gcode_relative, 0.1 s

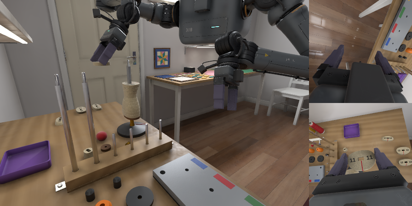R 550 -162 271, 63 -11 -77, -18 -98 -1, 77. L 329 224 122, 31 18 -93, 95 -10 30, 94. Base. Camera 854 386 297, -70 -64 -31, -67 74 -2

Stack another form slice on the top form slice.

T1 G91 G1 X-15.0 Y15.2 Z9.6 A0.0 B0.0 C-0.3 S72.0
